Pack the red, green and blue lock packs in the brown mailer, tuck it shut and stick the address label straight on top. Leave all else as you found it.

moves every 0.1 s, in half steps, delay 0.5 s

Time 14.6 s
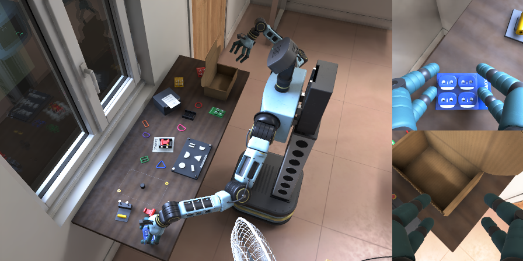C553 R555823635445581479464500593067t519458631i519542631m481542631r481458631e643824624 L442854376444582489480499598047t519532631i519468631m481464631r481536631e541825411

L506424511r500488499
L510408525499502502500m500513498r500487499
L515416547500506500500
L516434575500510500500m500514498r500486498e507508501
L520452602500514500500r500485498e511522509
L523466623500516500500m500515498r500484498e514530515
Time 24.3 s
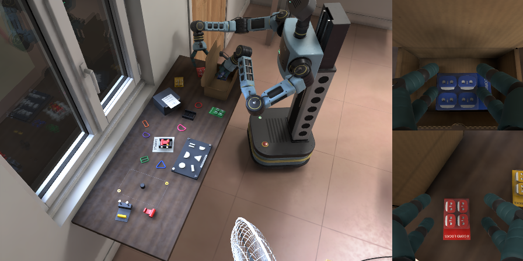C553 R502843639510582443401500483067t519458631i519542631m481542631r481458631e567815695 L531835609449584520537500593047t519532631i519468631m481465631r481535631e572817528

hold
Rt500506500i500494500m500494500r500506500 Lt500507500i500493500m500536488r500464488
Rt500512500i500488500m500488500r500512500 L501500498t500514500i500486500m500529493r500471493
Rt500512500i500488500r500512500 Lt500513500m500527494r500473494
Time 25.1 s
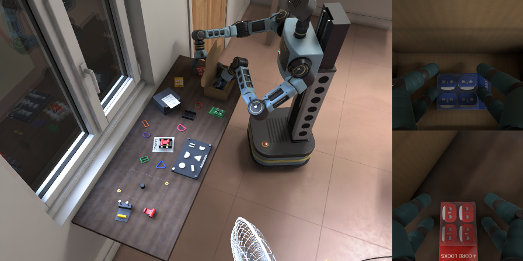C553 R504855636510582443401500483067t519458631i519542631m481542631r481458631e569820694 L528853610449584520537500593048t519532631i519468631m481465631r481535631e576823527

Rt500506499i500490498 Lm500517497r500483497
Rr500513498 Lm500515498r500485498
Rt500501500m500487498 Lm500514498r500487498
Rt500495502i500508503m500495501r500505501 Lm500512498r500489498
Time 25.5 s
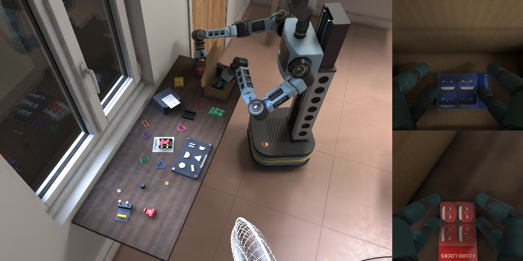C553 R503855636510582443401500483044t519470631i519530631m481533631r481467631e569820694 L528853610449584520537500593074t519545631i519455631m481465631r481535631e576823527

Rt500495502m500494501r500506501 Lm500510499r500491499
Ri500508502m500493500r500507500 Lm500508499r500493499
Rm500491499 Lm500505499r500494500
Rm500490499r500509499 Lm500503499r500496500
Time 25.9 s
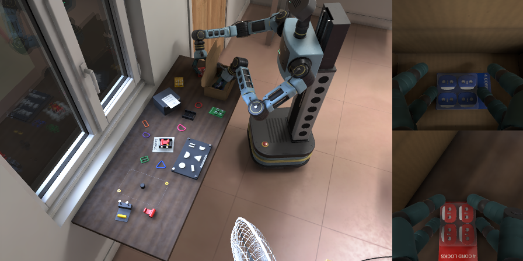C553 R503855636510582443401500483026t519477629i519520629m481532631r481468631e569820694 L528853610449584520537500593075t519546631i519454631m481465631r481535631e576823527

Rm500489499r500510499 Lm500502500r500498500
Lm500501500r500499500
Rm500488498r500511498 Lm500498500r500501500
Rm500487498r500512498 Lm500497500r500503500
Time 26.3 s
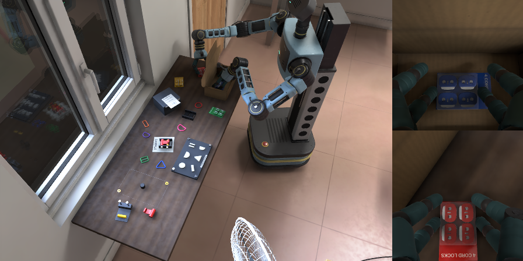C553 R504854636510582443401500483037t519473631i519526631m481532632r481468632e569820694 L528853610449584520537500593075t519546631i519454631m481464631r481536631e576823527

Rm500486497r500513498 Lm500496500r500505500
Rm500485497r500514498 Lm500494500r500506500
Rm500484497r500515497 Lm500494500r500507500
Rm500484496r500516497 Lm500495500
Rm500483496
Rm500482496r500518496
Rm500481496
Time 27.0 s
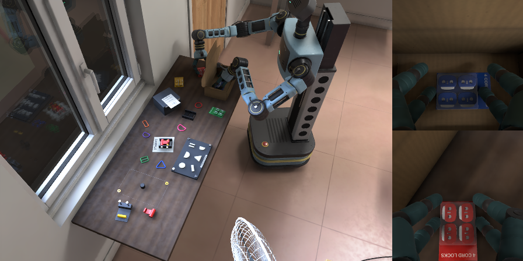C553 R503854636510582443401500483038t519473631i519527631m481532632r481468632e569820694 L528853610449584520537500593075t519546631i519454631m481461631r481539631e576823527

Rm500481495r500519495
Rm500480495r500520495
Rm500479495r500521495
hold
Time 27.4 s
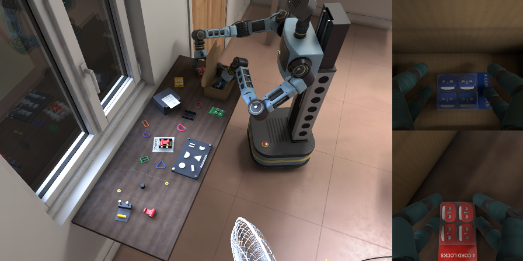C553 R504854636510582443401500483038t519473631i519527631m481531632r481468632e569820694 L528853610449584520537500593075t519546631i519454631m481455631r481545631e576823527

R503496500500502500500m500478494r500522494 L503494500
R504470511500512500500m500477494r500523494 L504466498
R505438531500526500500r500524494 L510434495t500496500i500504500m500503500r500497500e489484506
R511412560500544500500m500476493r500524493 L515410486500496500500i500506500m500505500r500495500
R519406588500560500500m500475493r500525493 L521406470500492500500t500497500i500503500m500503500r500497500
R526416610500570500500r500526493 L514410438500488503500t500496500i500505500m500505500r500496500
R530428624500576500500m500474492r500527492 L506418405500484503500t500500501i500499500m500500499r500500499
R533440630500576500500m500473492e588476603 L496436374500480503500t500501500i500499500
R533450630498572499500m500472491r500528491 L488454359499478502500t500501500m500498500r500501500
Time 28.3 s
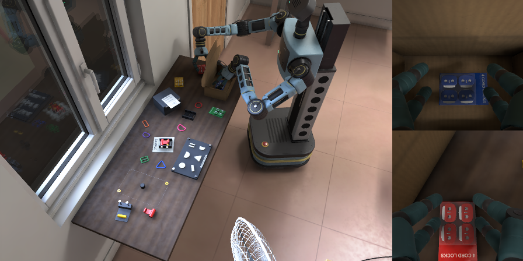C553 R504848639505582443400500492038t519473631i519527631m481531632r481469632e570820696 L529847609449584520537500593072t519544631i519456631m481456631r481545631e575822527

R529460616498558499500r500529491 L480472353499478502500
R523468595501542498500m500471491 L476482351499478502500
R515480558501524498500m500471490r500530490 L474490350500478503500
R508490528m500470490 L474494353500480503500
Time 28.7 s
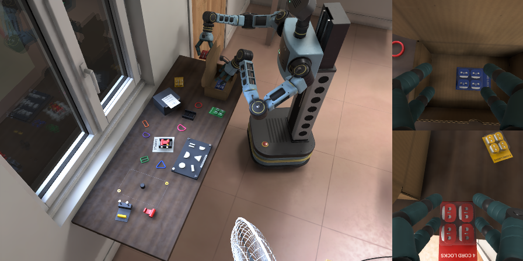C553 R507835658481582446406500533038t519473631i519527631m481531632r481469632e581819713 L531832598447583517530500595066t519541631i519459631m481459631r481541631e575817522

Rr500531490 L477496368499482502500
Rm500469489r500532489 L481496394499486502500
Rm500468489 L488498434
Rr500533489
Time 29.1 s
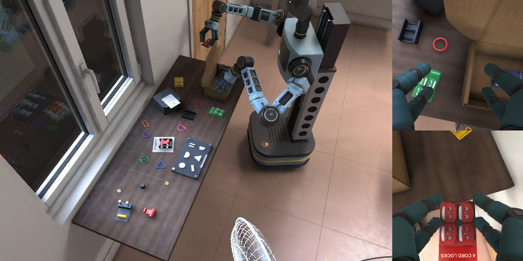C553 R511828677464582455422500562038t519473631i519527631m481531632r481469632e595813727 L527827573445583510518500598068t519542631i519458631m481457631r481542631e586812506

Rm500467488r500534488
hold
Rm500466487r500535487
Rr500536487 L503498500
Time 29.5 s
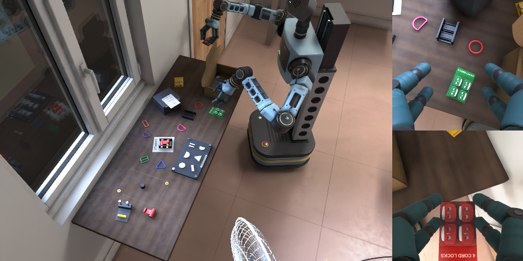C553 R512827679463582456424500564038t519473631i519527631m481531632r481469632e597812729 L524826553443582506509499600068t519542631i519458631m481457631r481542631e600807494

Rm500465487r500536486
Rm500464486r500537486 B499503497
Rr500537485 B494511489
Rr500538485 B488522476
Rm500463485 B481534463
Rm500462485r500539484 B477544453
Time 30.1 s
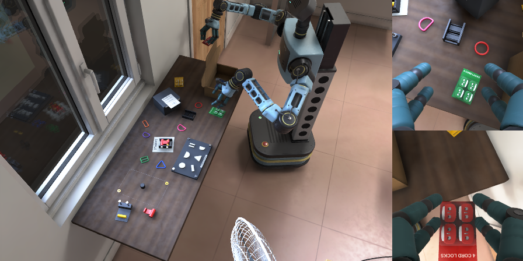C553 R511827679463582456423500564038t519473631i519527631m481531631r481469632e597812729 L523826549443582504507500600068t519542631i519458631m481457631r481542631e602806492

B473552445
Rm500461484r500540483 B471557440
B470559437
Rr500541483 B471558438
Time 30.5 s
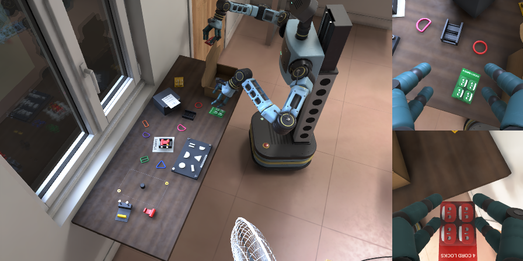C553 R518828680462582458426501568038t519473631i519527631m481531631r481469632e603812726 L523826550443582507512500599068t519542631i519458631m481457631r481542631e601805489

Rm500460484 B473554442
Rm500460483 B476548450
Rm500459483 B480539459
B485528470
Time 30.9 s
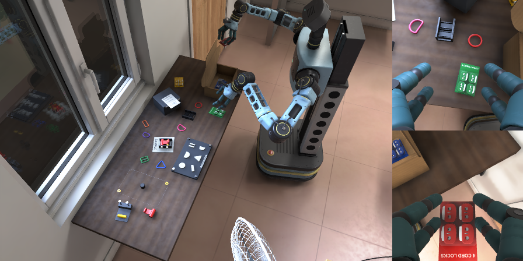C553 R542827677455582465438500579038t519473631i519527631m481531631r481469631e632812711 L527826548445582516527500596068t519542631i519458631m481457631r481542631e594805477

B491516482
hold
hold
hold
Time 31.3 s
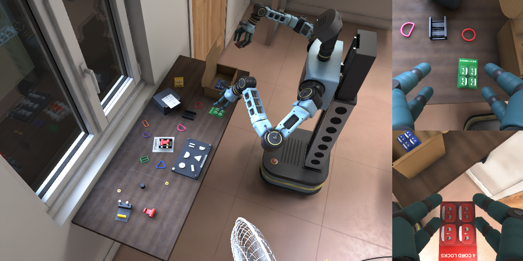C553 R564827671450582472451500587038t519473631i519527631m481531631r481469632e660812690 L529826546448582525542500591068t519542631i519458631m481457631r481542631e583806466

hold
hold
hold
hold
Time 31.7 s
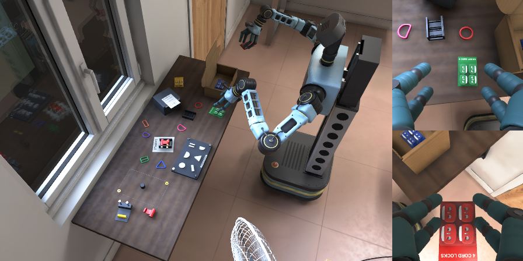C553 R570827669449582475456500590038t519473631i519527631m481531631r481469632e669812681 L529826545449582527547500589068t519542631i519458631m481457631r481542631e579806462

hold
R484498467500508500500 L502516510
R464496432500520500500 L501532520
R442496393501534498500 L500548527
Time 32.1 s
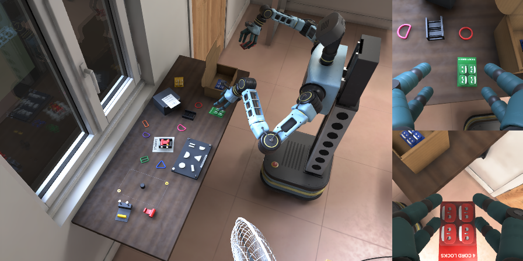C553 R570827669449582474455500589038t519473631i519527631m481531632r481469632e669812681 L529826546449582527546500589068t519542631i519458631m481457631r481542631e579805462

R429494372501544498500 L499550528
R422492361500552500500 L502552528
R421492357500558500500 L500546527500502500500
R419494358500560500500 L503532518
R419496358500560500500 L502516510
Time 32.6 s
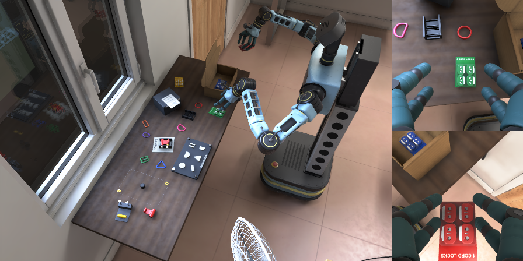C553 R567827663448582478461500592038t519473631i519527631m481531632r481469632e666813680 L529829548449582527546500589068t519542631i519458631m481457631r481542631e579807463

R418500360500558500500
R418504362500554500500
R424514386500544500500e403476386
R437522414500532500500
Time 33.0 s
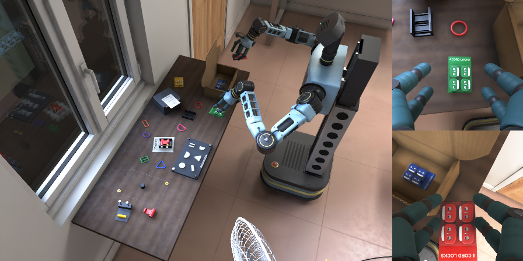C553 R553827640445583495492500600038t519473631i519527631m481531632r481469632e647818673 L529838553449582527547500588068t519542631i519458631m481457631r481542631e577811466

R461520453502518501500
R483512480
hold
hold
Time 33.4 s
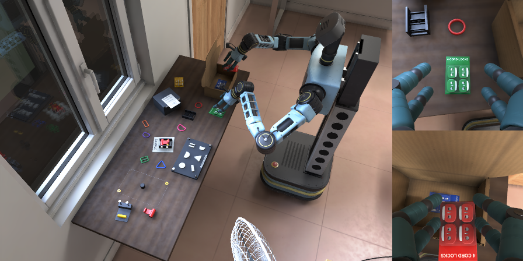C553 R540827620447584511522500598038t519473631i519527631m481531632r481469632e623817655 L529839553449582527547500588068t519542631i519458631m481457631r481542631e577812467

hold
hold
hold
R503500503 L503498503
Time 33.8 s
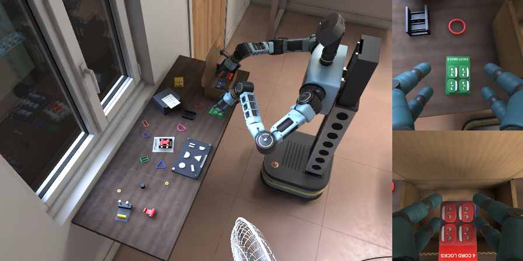C553 R532830608449584520536499593038t519473631i519527631m481531631r481469632e614814642 L529839553449582527547500588068t519542631i519458631m481457631r481542631e577812467

R503500505
hold
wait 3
R495530503 L495522506
R489562506 L486544509
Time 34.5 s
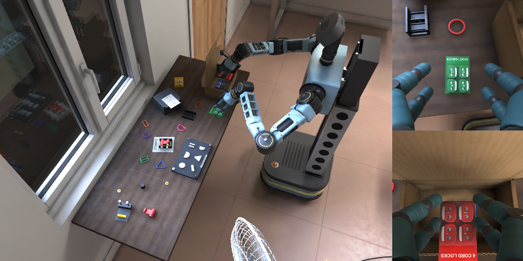C553 R532830609449584520536500593038t519473631i519527631m481531632r481469632e614814643 L529839554450582527547500588068t519542631i519458631m481457631r481542631e577812467

R482588508 L480564514
R482588511 L478566513
R488576508 L484558510
R495560503e510518501 L492546506
R499536502 L497528503
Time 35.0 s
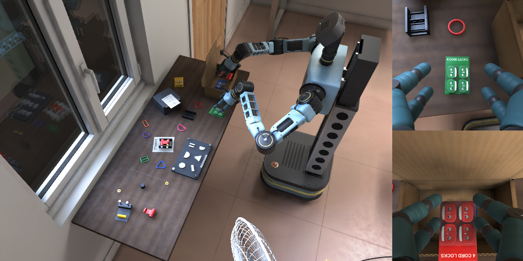C553 R532831609449584520536500593038t519473631i519527631m481531632r481469632e614815643 L529840554449582527547500588068t519542631i519458631m481457631r481542631e577812467

hold
hold
Rt500493500i500507500m500464486r500536486 Lt500494500i500506500m500506500r500494500
Rt500487500i500513500m500471489r500530489 Lt500488500i500512500m500512500r500488500
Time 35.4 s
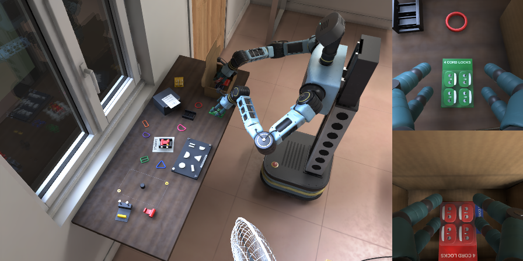C553 R528846610449584520536499593038t519473631i519527631m481531632r481469632e617821642 L525851556450582527547500588068t519542631i519458631m481457631r481542631e578816469

Rm500472490r500528490 Lt500488500i500512500
Rm500474491r500527491 Lt500494500i500511500m500512500r500488500
Rm500475492r500525492 Lt500495500i500505500m500505500r500495500
Rm500476492r500524492 Lt500499500i500501500m500502500r500498500
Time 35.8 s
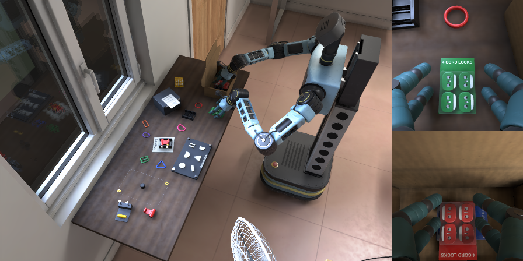C553 R528851611449584520536500593038t519473631i519527631m481531632r481469632e617822642 L524855556450582527547500588068t519542631i519458631m481457631r481542631e578818470

Rm500478493r500522493 Lt500496499i500505499m500507499r500493499
Rm500480494r500520494 Lt500494499i500510498m500512498r500488498
Rm500481494r500519494 Lt500492498i500512497m500514497r500485497
Rm500483495r500517495 Lm500514497
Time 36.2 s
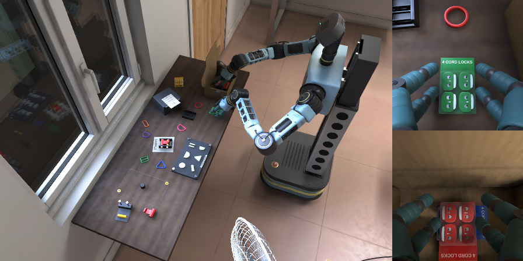C553 R528851611449584520536500593060t519461631i519538631m481531631r481469631e617822642 L524855556450582527547500588047t519531631i519468631m481466631r481534631e578818470

Rm500484496r500516496 Lt500504501i500494502m500505500r500495500
Rm500486497r500514497 Li500492502m500506500r500494500
Rm500487497r500513497 Li500492502m500507500r500493500
Rm500489498r500511498 Lm500508499r500492499
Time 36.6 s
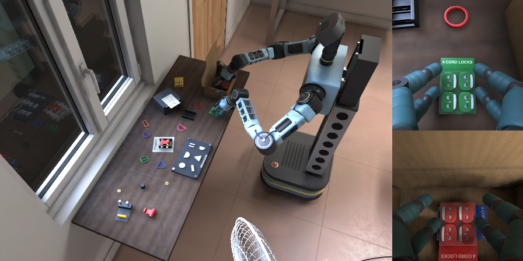C553 R528851611449584520536500593064t519460631i519540631m481531631r481469631e617822642 L524855556450582527547500588039t519527631i519473631m481468631r481532631e578818470

Rm500490498r500509498 Lm500509499r500491499
Rm500492499r500508498 Lm500510499r500490499
Rm500493499r500507499 Lm500511499r500489498
Rm500495500r500505499 Lm500512498r500488498
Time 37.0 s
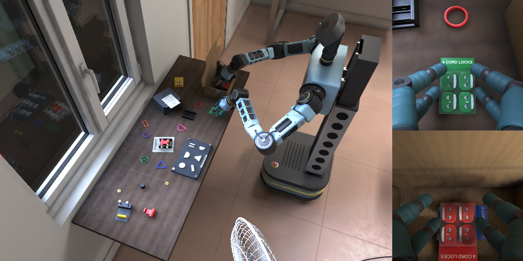C553 R528851610449584520536500593064t519460631i519540631m481531630r481469630e617822642 L524855556450582527547500588032t519525631i519477630m481468631r481532632e578818470

Rm500496500r500504500 Lm500513498r500487498
Rm500498500r500502500 Lr500486498
Rm500499500r500501500 Lm500514497r500485497
Rm500501500r500499500 Lm500515497r500484497
Rm500502500r500498500 Lm500516497
Rm500503500r500497500 Lm500517496r500483496
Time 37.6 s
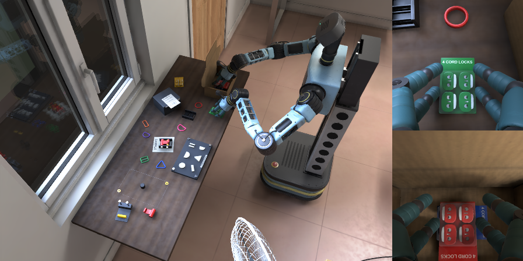C553 R528851610449584520536500593064t519460631i519540631m481532631r481468630e617822642 L524854556450582527547500588038t519527631i519473631m481468632r481532632e578817470

Rm500504501r500496501 Lr500482496
Rm500505501r500495501 Lm500518496r500481496
Rm500505500r500495500 Lm500519496r500480495
Rr500497500 Lm500520495
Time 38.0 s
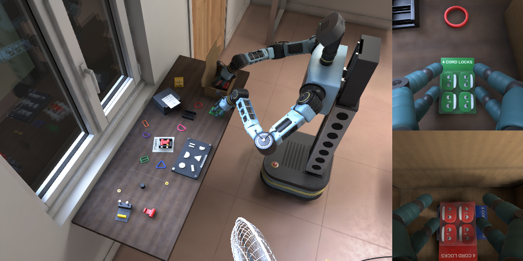C553 R528851610449584520536500593064t519460631i519540631m481533631r481467630e617822642 L524854556450582527547500588038t519527631i519473631m481468632r481532632e578817470

Lm500521495r500479495
Lr500478495
R503494500 L503496503m500522494r500477494
R506466500 L503468508m500523494
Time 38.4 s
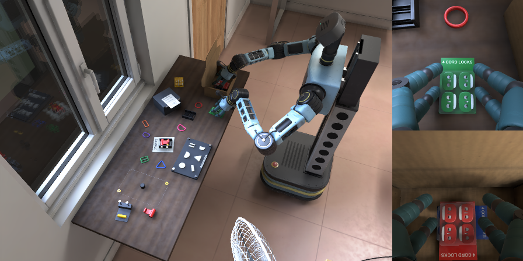C553 R528851610449584520536500593064t519460631i519540631m481538632r481462631e617822642 L524854556450582527547500588038t519527631i519473631m481469632r481531632e578817470

R511434499500496500500t500506500i500494500m500494500r500506500 L504434520500498500500m500524494r500476494
R520408501500484500500t500512500i500488500m500488500r500512500 L507402546500496500500r500475493
R529398509499466502500t500512500i500488500m500488500r500512500 L512392574500494500500m500525493
R538390533499444502500t500512500i500488500m500488500r500512500e523468568 L515400601500492500500m500526493r500474493
R542386558499426502500t500502500i500497500m500498500r500502500e540464588 L518416619500490500500r500473492
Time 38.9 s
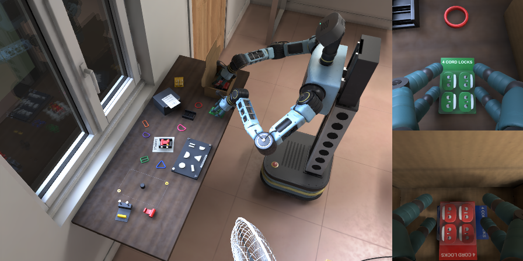C553 R528850610449584520536500593064t519460631i519540631m481540631r481460631e617822642 L525854556450582527547500588038t519527631i519473631m481469632r481531632e578818470

R542390582500416503500t500505498i500492498m500492498r500508498 L522434633498488499500m500527492
R539400595499410502500t500504500i500495500m500495500r500505500 L527452640498488499500m500528492r500472492e468464650
R530412606499410502500 L530470643498490496500m500529491r500471491e480454647
R520422613499408502500t500500501i500499500m500499500r500501500 L529486640500490497500e494448635
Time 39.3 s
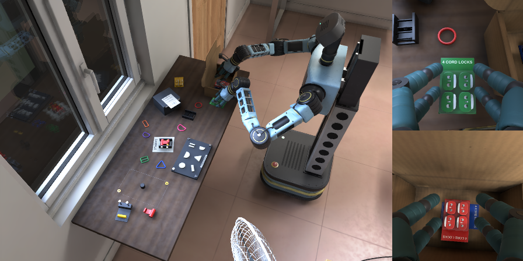C553 R531835611447584513524500597043t519471631i519530631m481530631r481470631e617818645 L525839564449582526545500589038t519527631i519473631m481469632r481531632e573816477

R504436626497410503500t500505499i500492498m500493498r500507498 L522504620m500530490r500470490e503456612
R488454630497412503500t500501500i500499500m500499500r500501500 L512518593e510474583
R469484608499428504500 L505518555502500501500m500531490r500469490e509488548
R460508576500446503500i500503501r500497501 Lm500532489r500468489
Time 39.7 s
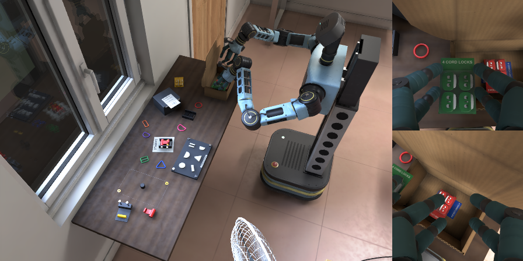C553 R537819621445583490482500598031t519476630i519523631m481524630r481477630e624812660 L528829584449583522539500592038t519527631i519473631m481469632r481531632e564812502

R469516539503470503500t500499500 L500504503
Lm500533488r500467488
Lm500534488
Lr500466488
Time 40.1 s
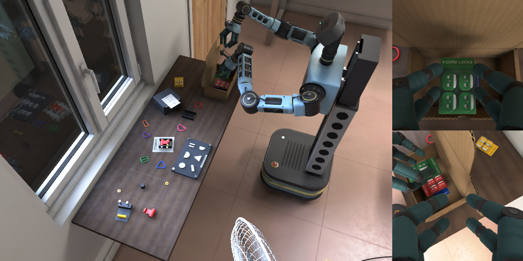C553 R539808642458582462434501575022t519480631i519519630m481520630r481481630e626803666 L532828606449584519535501594038t519527631i519473631m481469632r481531632e564804522

Lm500535487r500465487
hold
Lm500536486r500464486
R501500496 L500498497
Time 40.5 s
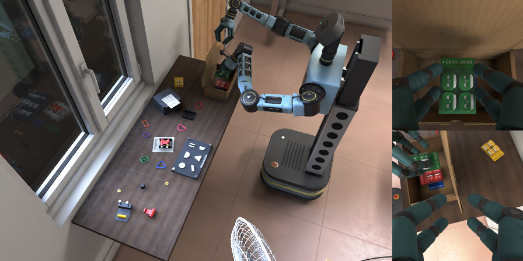C553 R533809652468581452418501557026t519479631i519521631m481521631r481479631e620793660 L532830609449584519535500594038t519527631i519473631m481469632r481531632e565804525

R502500494 L498498496m500537486r500463486
Lm500538485r500463485
Lr500462485
Lm500539484r500462484
R503498497 Lr500461484
Lm500540484
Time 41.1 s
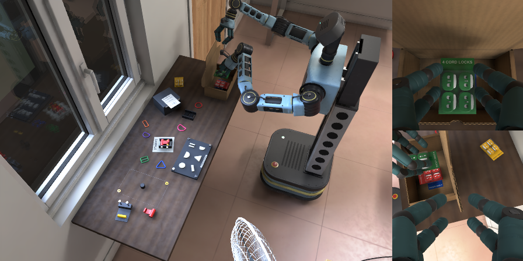C553 R533809652467582453418500557026t519479631i519521631m481521631r481478631e620794660 L532830609449584519535500594038t519527631i519473631m481469631r481531632e565804525

L500514500m500540483r500460483
L494542500m500541483
L490566502
L487576502r500459483
L489570504
L493558502
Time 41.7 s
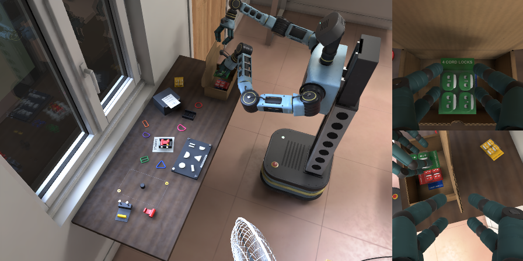C553 R533809652467582453418500557026t519479631i519521631m481521631r481478631e620794660 L532830609449584519535500594038t519527631i519473631m481469632r481531632e565804524

L497538500t500513500i500487500m500530489r500470489
L500520497m500529490r500471490
Lm500527490r500473490
Li500494500m500526491r500474491
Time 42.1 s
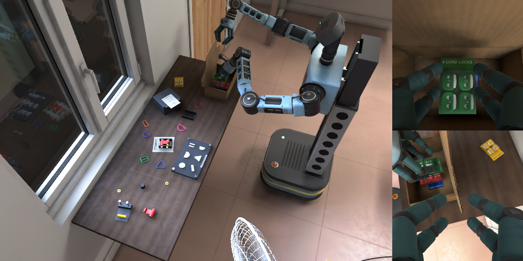C553 R533809652467582453418500557026t519479631i519521631m481521631r481478631e620794660 L530839609449584519535500594038t519527631i519473631m481469632r481531632e565808524

Lm500524492r500476492
Lm500523493r500477493
Lm500521493r500479493
Lm500520494r500480494
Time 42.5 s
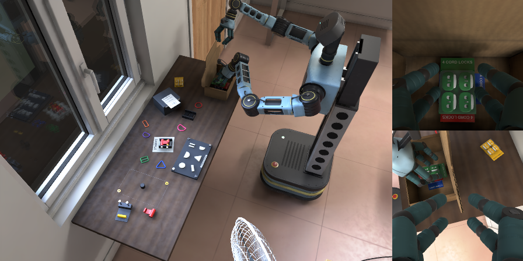C553 R533809652467582453418500557026t519479631i519521631m481521631r481478631e620794660 L529847610449584519535500594055t519536631i519466631m481469631r481531632e566811524

Lm500518495r500482495
Lm500517496r500484496
Lm500515496r500485496
Lm500514497r500487497
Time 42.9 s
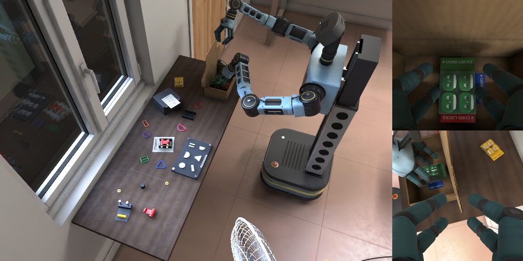C553 R533809652467582453418500557026t519479631i519521631m481521631r481478631e620794660 L529848610449584519535500594064t519540631i519460631m481469631r481531631e566811524

Lm500512497r500488497
Lm500510498r500489498
Lm500509498r500491498
Lm500507499r500492499
Lm500506499r500494499
Lm500504499r500495499
Lm500503500r500497500
Lm500502500r500498500
Lm500501500r500500501
Lm500499500r500501500
Lm500498500r500502500
Lm500497501r500503500
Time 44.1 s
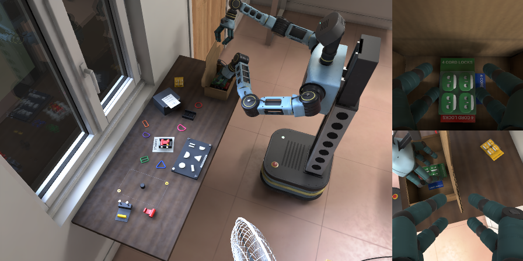C553 R533809652467582453418500557026t519479631i519521631m481521631r481478631e620794660 L529848610449584519535500594064t519540631i519460631m481468630r481532630e566811524

Lm500495501r500505500
Lm500495500r500505500
Lm500496500r500504500
hold
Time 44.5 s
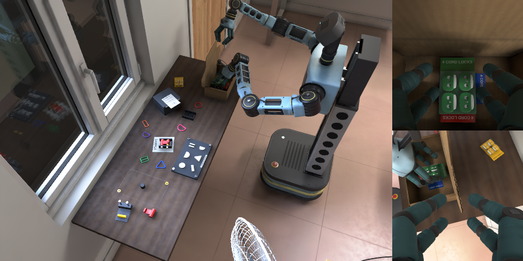C553 R533809652467582453418500557026t519479631i519521631m481521631r481478631e620794660 L529848610449584519535500594064t519540631i519460631m481467630r481534631e566811524

hold
L505466497m500499500
L510432495500502500500t500494500i500506500m500506500r500494500
L513406482500516500500t500488500i500512500m500512500r500488500
